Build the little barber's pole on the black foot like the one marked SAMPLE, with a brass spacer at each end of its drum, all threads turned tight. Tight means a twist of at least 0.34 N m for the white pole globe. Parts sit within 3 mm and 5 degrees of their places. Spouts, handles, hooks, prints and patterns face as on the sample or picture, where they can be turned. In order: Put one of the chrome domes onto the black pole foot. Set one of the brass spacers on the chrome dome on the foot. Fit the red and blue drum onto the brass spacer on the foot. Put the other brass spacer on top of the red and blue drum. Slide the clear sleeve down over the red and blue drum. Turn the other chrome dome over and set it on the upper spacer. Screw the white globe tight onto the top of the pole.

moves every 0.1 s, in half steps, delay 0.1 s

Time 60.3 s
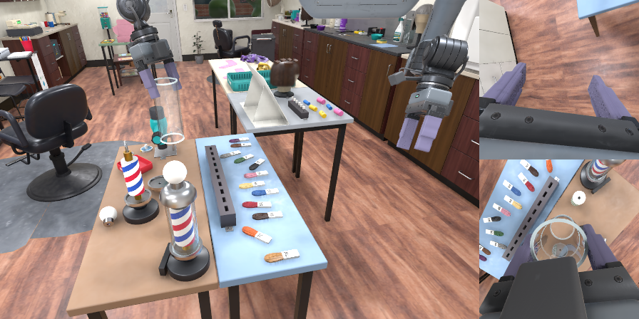C530 R448558445528594481444500417072e444445514 L596583401471588463515542589094e649557500

R439436490499516498500
R407470487500516500500
R393490486500514500500
R393502486500514500500
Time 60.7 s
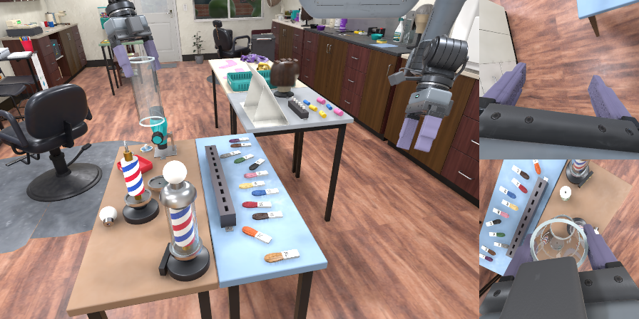C530 R433546443527594478434501425072e448439517 L596583401471588463515542589094e649557500

R409526488501516502500
R431548492499516503500
R461556496499510503500
R486552498501506502500
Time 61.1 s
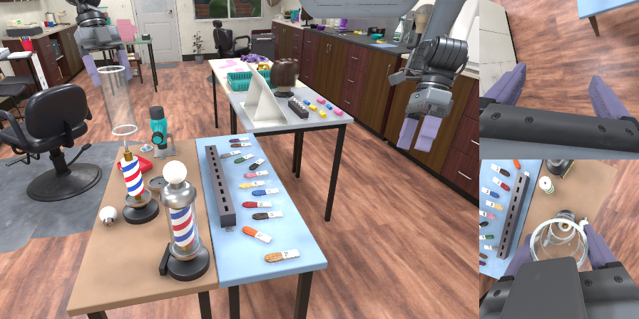C530 R415553441524594475426500433072e442447511 L596583401471588463515542589094e649557500

R500532500
hold
hold
hold
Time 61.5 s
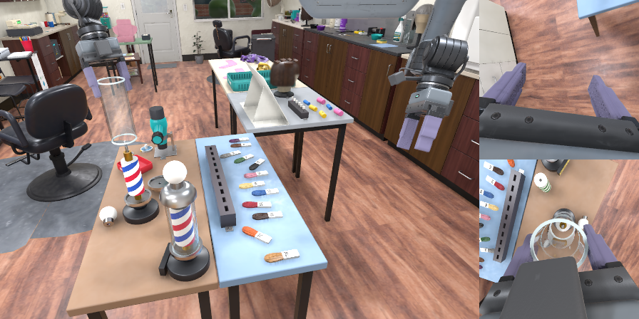C530 R414558440523594475425500434072e440451509 L596583401471588463515542589094e649557500

R500514500
R497530499499500498500
R500554500
R500572500
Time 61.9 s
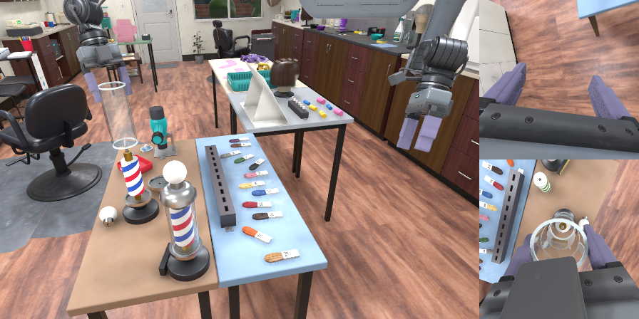C530 R414563440523594474425501434072e439454509 L596583401471588463515542589094e649557500

R500586500
R499590498
R500592500
R500590500
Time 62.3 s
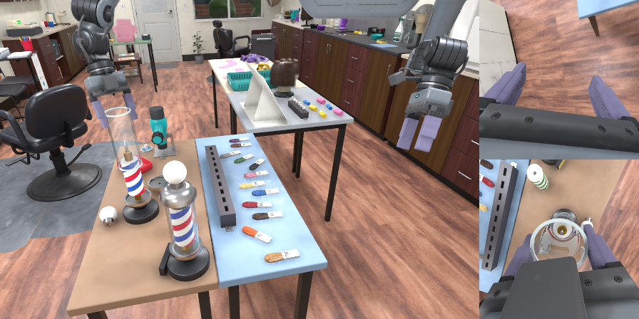C530 R414582440524594474425501434072e436467506 L596583401471588463515542589094e649557500

R500590500
R500588500
R498578501
R500564500
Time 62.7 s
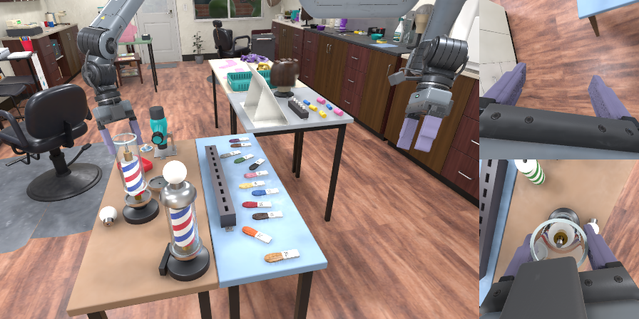C530 R414602440524594474425501434072e434485504 L596583401471588463515542589094e649557500

R500544500
R500526500
R498512501
hold
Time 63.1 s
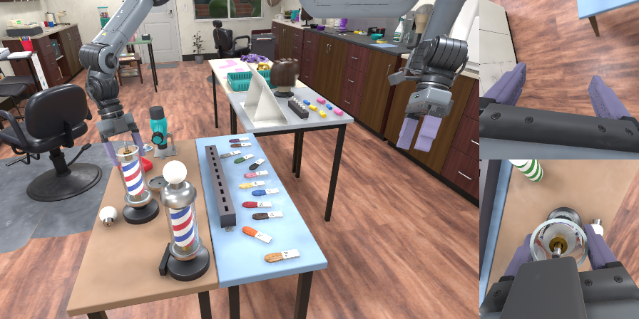C530 R414610440525594475425502434072e436495502 L596583401471588463515542589094e649557500

R502510499
hold
hold
R504504498
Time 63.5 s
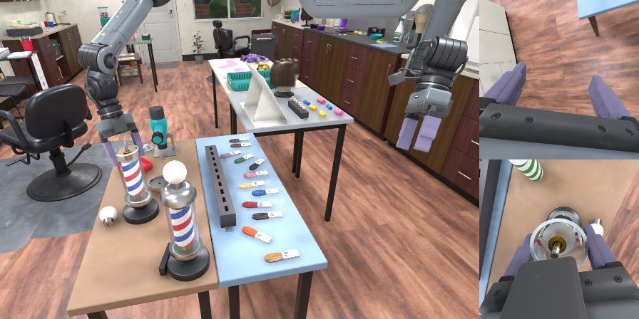C530 R414610441525594475425502434072e436496502 L596583401471588463515542589094e649557500

R504498498
R502492499500500504500
R499490498502500504500
R500492500
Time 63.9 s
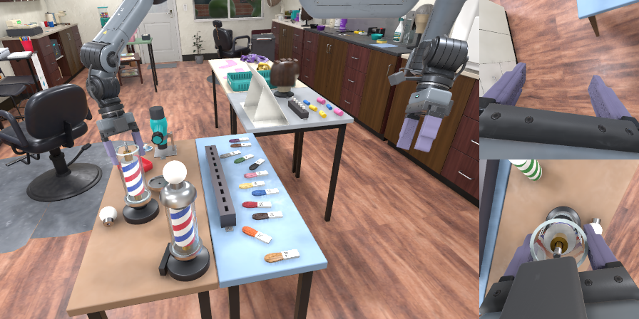C530 R414609440522594475425500434072e435494503 L596583401471588463515542589094e649557500

hold
hold
hold
R497504499
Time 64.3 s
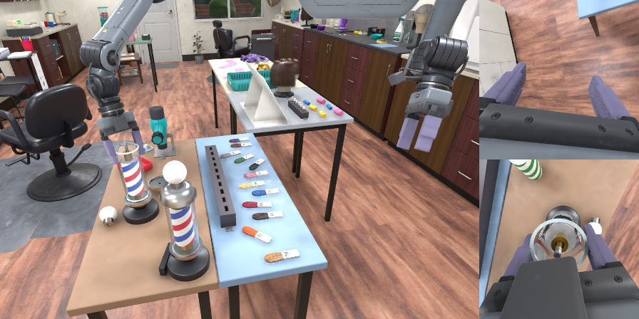C530 R414608440522594476425500434072e435493503 L596583401471588463515542589094e649557500

R496510500
R498512501
R500512500501500502500
hold
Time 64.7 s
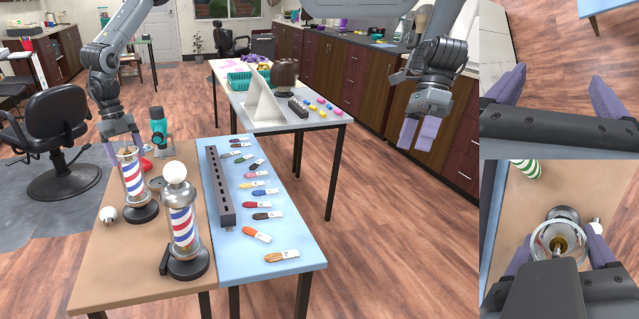C530 R414611441522595476425500434072e436496502 L596583401471588463515542589094e649557500

hold
R498500501
hold
R500500500500500500522
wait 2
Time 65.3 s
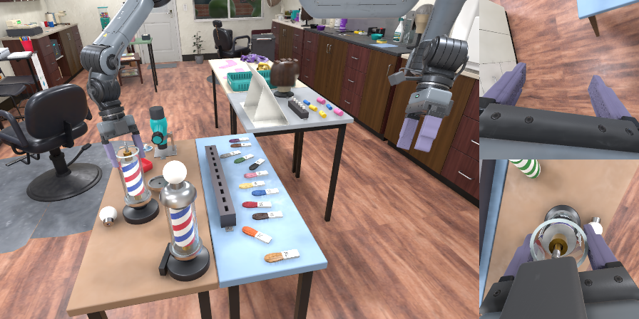C530 R414611441522595476425500434072e436496502 L596583401471588463515542589094e649557500

hold
hold
hold
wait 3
Re502510504
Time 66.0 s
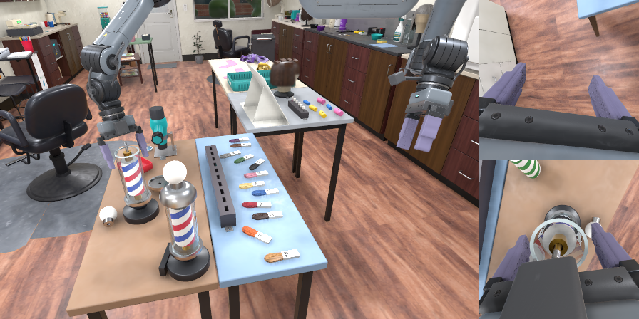C530 R414611441522595476425500434094e436496502 L596583401471588463515542589094e649557500

hold
Re503518507
R499500498e507524510
Re510526513
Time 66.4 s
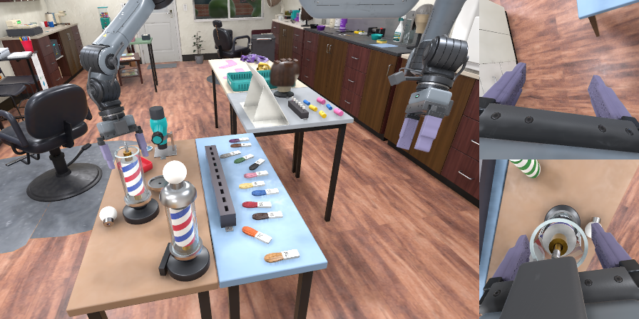C530 R414611440522595476425500434094e436498503 L596583401471588463515542589094e649557500

Re509526509
Re511532510
Re510530509
Re512532508
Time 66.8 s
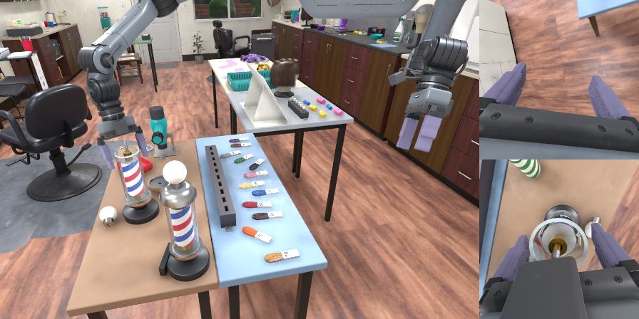C530 R413611440522595476425500434094e438504506 L596583401471588463515542589094e649557500

hold
hold
hold
R500474500
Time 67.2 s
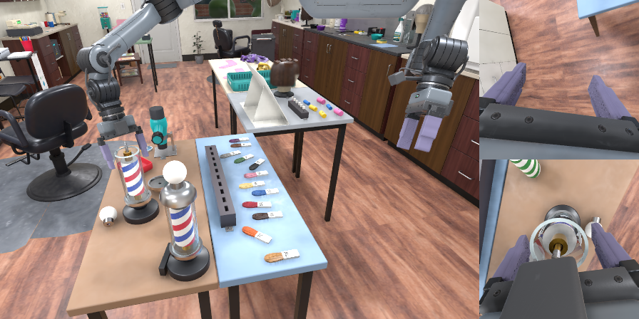C530 R414611441522595476425500434094e440509507 L596583401471588463515542589094e649557500

R500446500
R497424497499496503500e487444521
R500414491497492503500e494452525
R501414493497486508500e506482532
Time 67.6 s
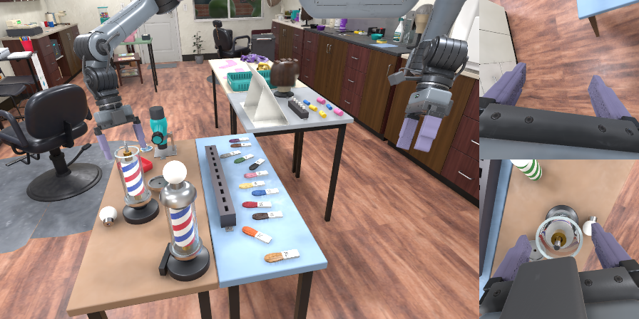C530 R413601440521595476426499433094e438500510 L596583401471588463515542589094e649557500

R497418499492480512500
R494440516488472518500
R487476534482460528500
R484506549478454534500
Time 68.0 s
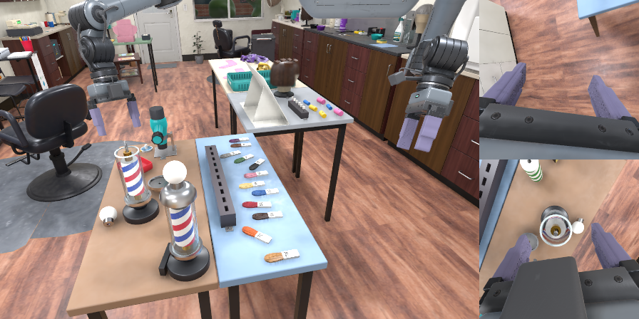C530 R412583441514595472441485421094e443502523 L596583400471588463515542589094e649557500

R483522556477452537500e557548579
R481530555480452538500e565554572
R484532553481454541500e575566561
R488534551485456546500e584566556
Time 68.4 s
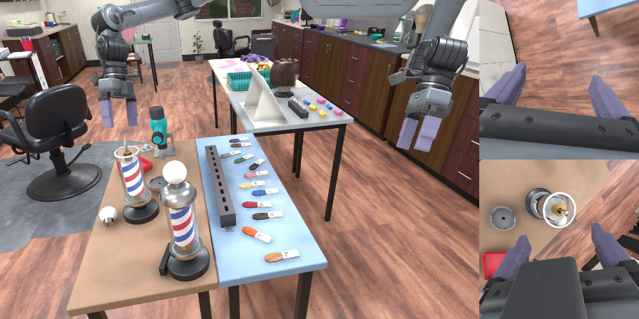C530 R409587452502592461475462411094e452510535 L596583401471588463515542589094e649557500

R491534548490460551500e588562550
R492532541493466553500e587548549
R495530537497470556500e587532549
R496528535501474561500e599538539
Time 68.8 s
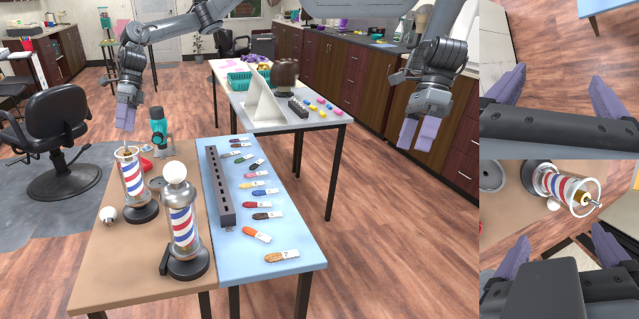C530 R406595463480584450523454414094e475524550 L596583401471588463515542589094e649557500

R498526529504480562500e610548525
R503524527504482562500e607540518
R503522527504482564500
R520516526504484562500
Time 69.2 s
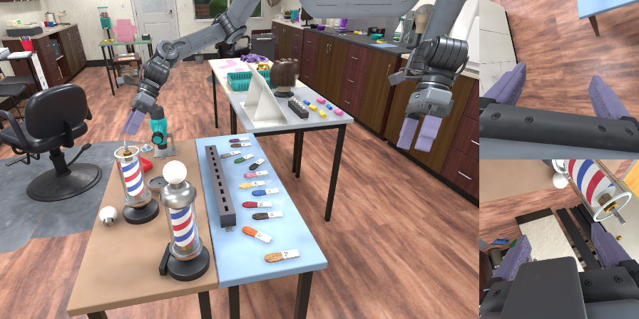C530 R406600469455572446550471419094e492531554 L596583400471588463515542589094e649557500

R551508521502486554500
R565502517503490540500
R555500510501494528500
R532502503500498515500
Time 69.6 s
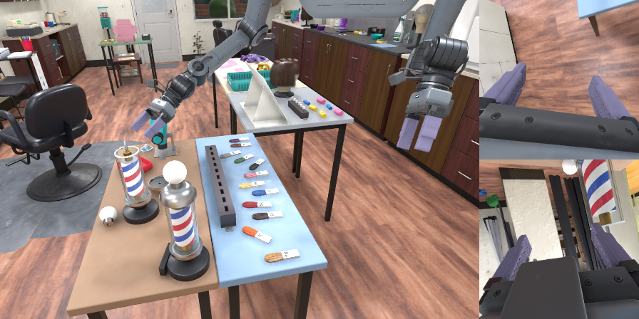C530 R415602475437552442565496424094e512534557 L596583401472588463515542589094e649557500

R513502501
hold
hold
hold
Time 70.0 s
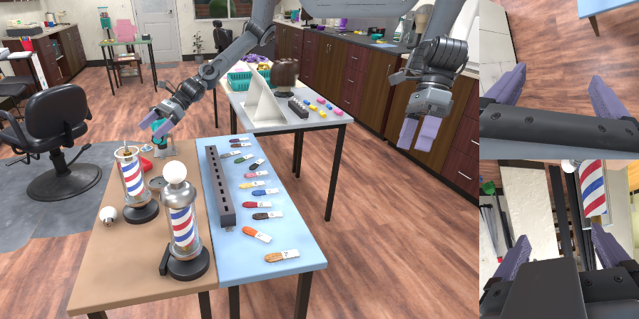C530 R419602475434547442566500425094e518534557 L596583401471588463515542589094e649557500

R500504500 L500502500
R500512500e504516498 L500512500e500512500
R499524498e504528498 L500524500e502528499
R500536500e500538500 L500536500e502538499
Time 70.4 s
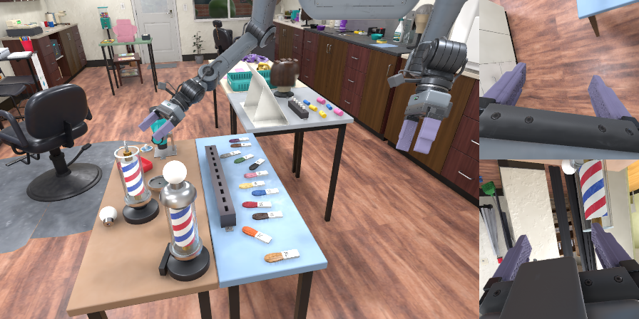C530 R419605475434547442566500425094e518535557 L596585401471588463515542589094e649558500

R500544500e499542498 L500544500e495540504
R500552500e498546496 L500552500e489540509
R502550499e499544498 L500550500e492540506
R500542500e500542500 L500542500e498540501
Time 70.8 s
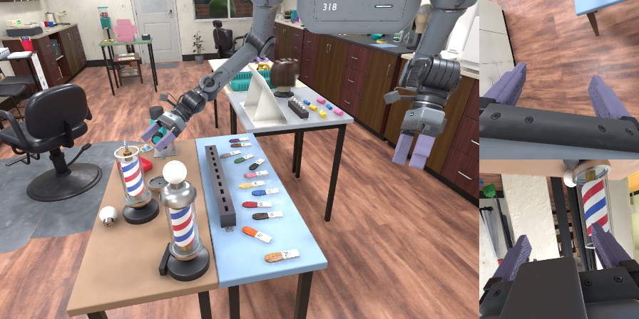C530 R419615475434547442566500425094e518544557 L596595401471588463515542589094e647566501

R500540500e500540500 L500540500e502540499
R500538500e500540500 L502538499e503540497
R500538500e500540500 L500538500e502540499
R500538500e500540500 L500538500e500540500
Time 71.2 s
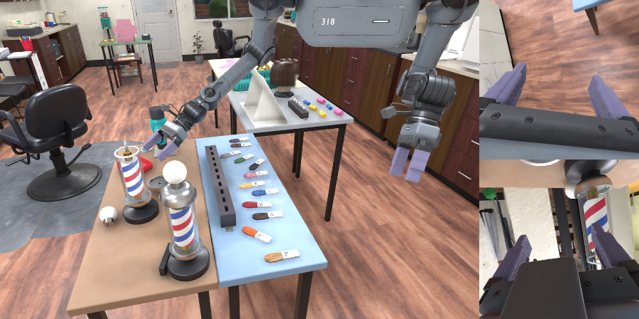C530 R419624475434547442566500425094e518553556 L596604401471588463515542589094e647575501

R500540500e500540500 L500540500e500540500
R500538500e500538500 L500538500e500540500
R500540500e498540501 L500540500e500540500
R500542500e500540500 L500540500e500542500
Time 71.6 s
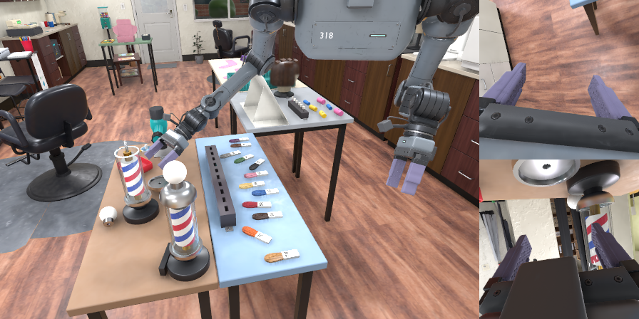C530 R419634475434547442566500425094e518564556 L596614401471588463515542589094e647586501

R500540500e500542500 L500540500e500542500
R500536500e501540502 L500538500e503542497
R500530500e502536504 L500530500e511544491
R500518500e502524504 L500516500e511532491
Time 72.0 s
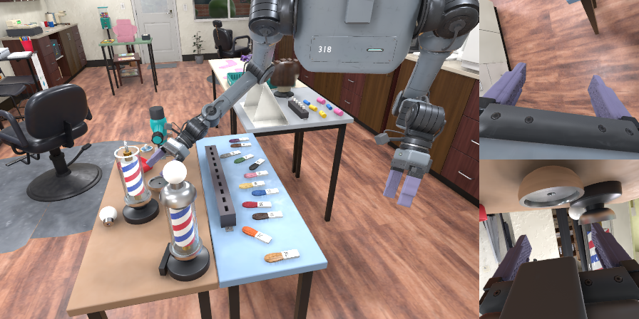C530 R419641475434547442566500425094e518571557 L596621401471588463515542589094e648593501

Le505512496
L500502500
hold
hold
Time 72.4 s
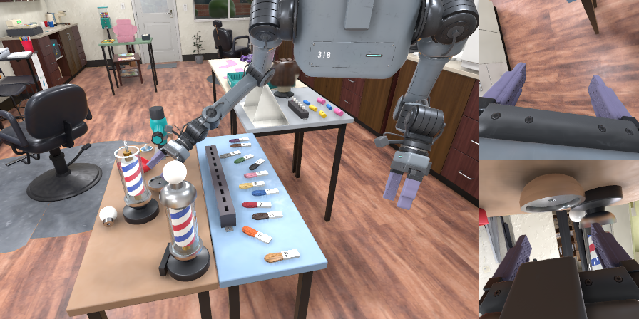C530 R419642475434547442566500425094e518574557 L596622401471588463515542589094e649597500

hold
R500520500
R500538500
R500544500
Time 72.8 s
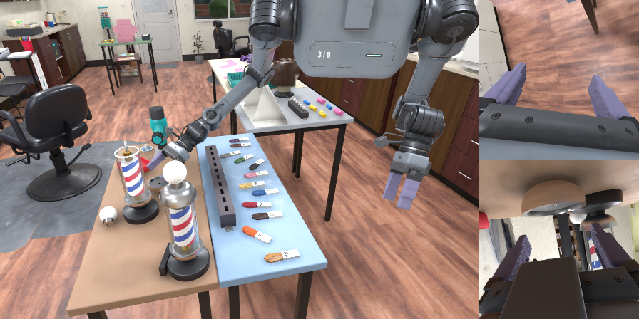C530 R419645475434547442566500425094e518575557 L596623401471588463515542589094e649597500

R500542500
R500538500
R502530499
R500516500
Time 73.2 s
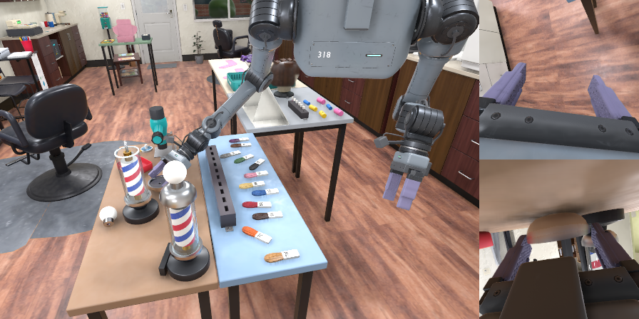C530 R419654475434547442566500425094e516579553 L596623401471588463515542589094e649597500

hold
R500500500
hold
R500500500500500500485
R500500500
hold
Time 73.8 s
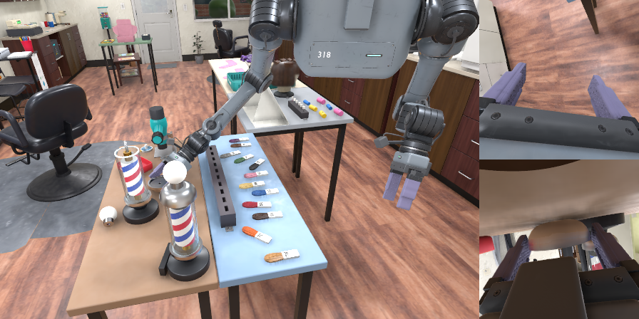C530 R419655475434547442566500425094e516579552 L596623401471588463515542589094e649597500

hold
hold
hold
R500496500
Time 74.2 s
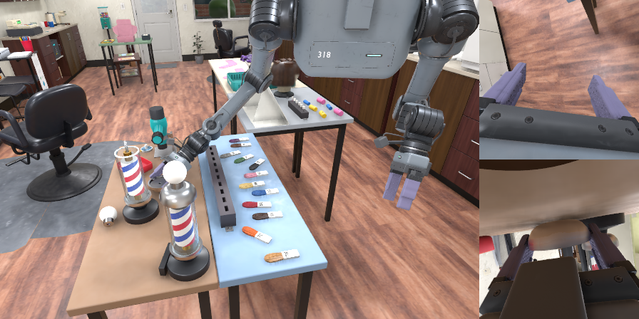C530 R419655475434547442566500425085e516579552 L596623401471588463515542589094e648597500

R500472500
R499444498497500497500
R499418494485500485500e503464531
R501400487471498469500e503468527
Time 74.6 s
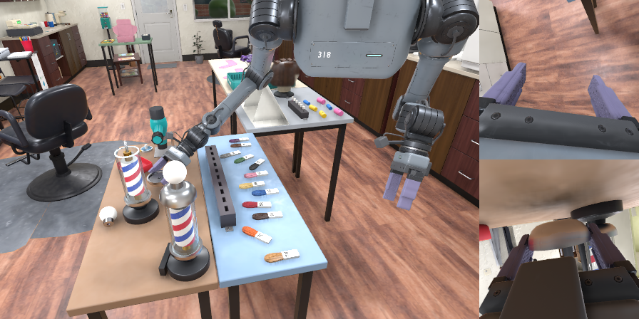C530 R419647475435547441566496425085e517577555 L596623401471588463515542589094e648597500

R501394482462498458500e508486512
R502394479456500452500e506506495
R501394478454500451500e492510493
R502398479453500449500e474498501
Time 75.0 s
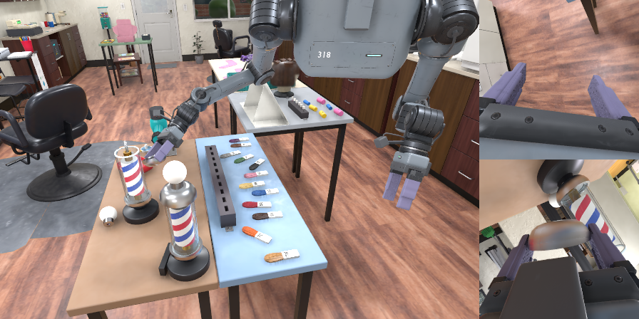C530 R420621470453546425555449434085e517574558 L596623400471588463515542589094e648597500

R500398480453498449500e466490507
R500398480453498449500e467492504
R500398480453500449500e472500497
R500398480453500449500e476508491
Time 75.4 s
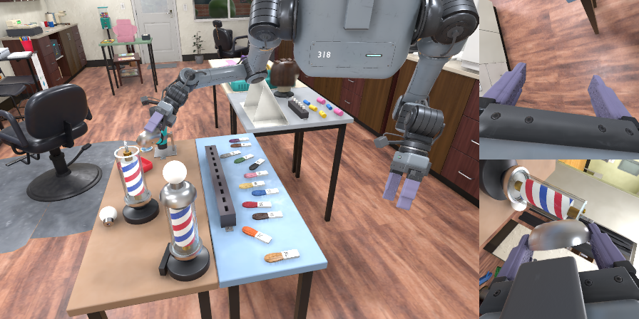C530 R420602467468535412532416455085e512572559 L596623401471588463515542589094e648597500

R499396483453500449500e478514486
R497392484453500449500e482522480
R499388483453500449500
R497390479456500450500
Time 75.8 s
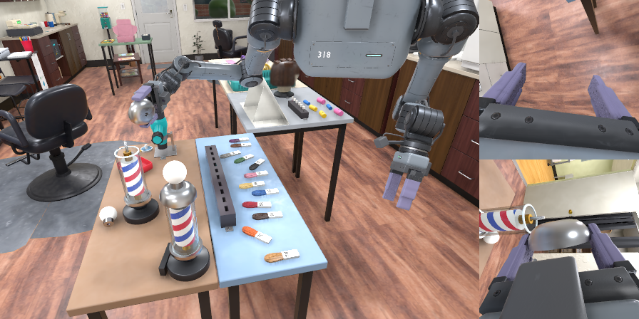C530 R420578463477513404494401488085e508575556 L596623401471588463515542589094e648597500

R491408469456500450500
R485428452453500449500e486548445
R480464430451500450500
R477498414453500449500
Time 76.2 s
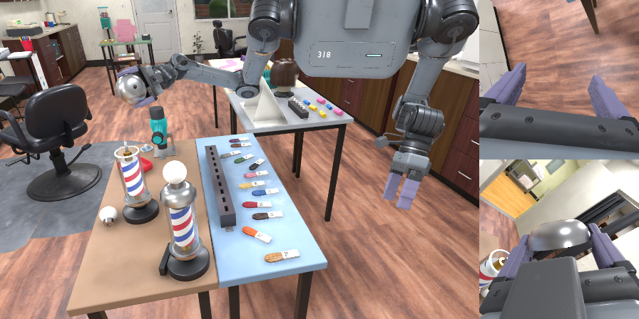C530 R418560454478489403457412520085e505584546 L596623401471588463515542589094e649597500

R477524418455500448500
R479542437455500448500
R485566467455500448500
R492588493456502450500
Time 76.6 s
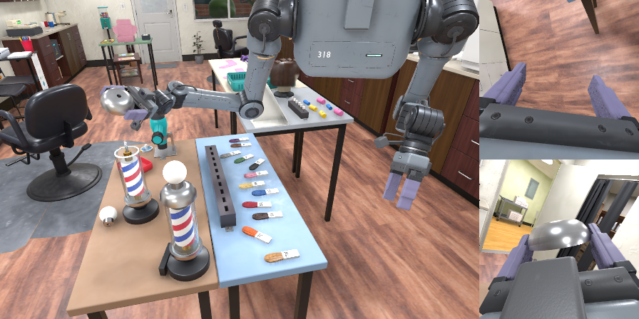C530 R413566439469466411428447545085e506597525 L596623400471588463515542589094e649597500

R497600503456500450500
R495596504457500453500
R495578502469500466500
R496556502485500481500
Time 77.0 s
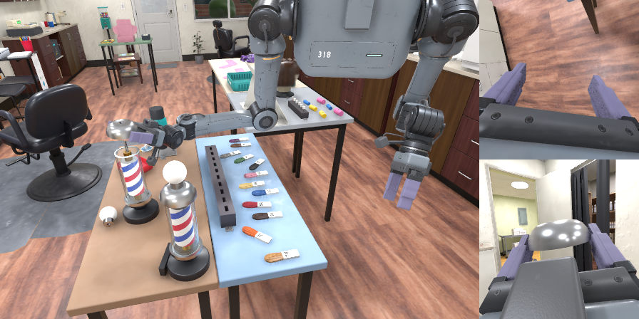C530 R412587439454453424417493555085e518603510 L596623400471588463515542589094e649597500

R499528503495500494500
hold
R500500500500500500500
hold
hold
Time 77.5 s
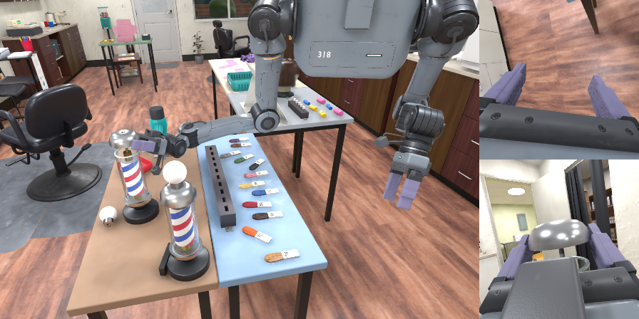C530 R412593439451453426417500555085e519603507 L596623401471588463515542589094e648597500

R498508501
R497518499
R497522499
R500522500
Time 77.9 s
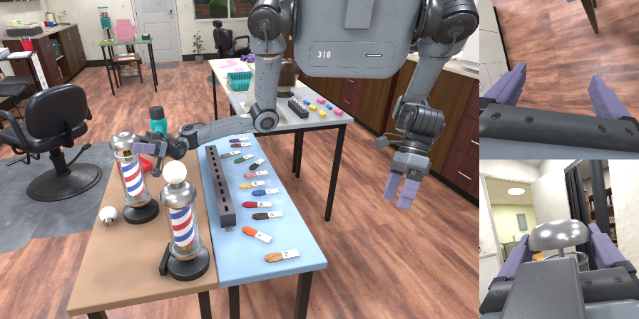C530 R412595439451453426417500555085e519603507 L596623401471588463515542589094e648597500

R500522500
R500524500
R500524500
R500522500
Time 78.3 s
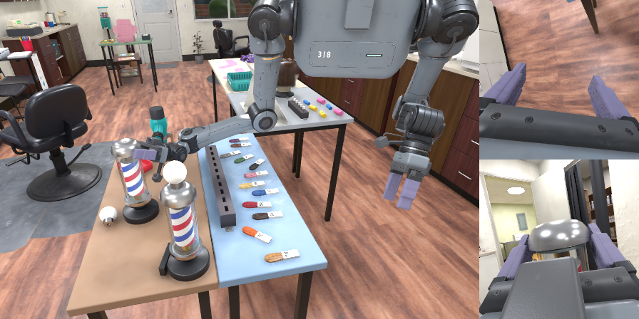C530 R412600439451453427417500555085e517603508 L596623401471588463515542589094e648597500

hold
R500502500
hold
hold
R500502500500500500510
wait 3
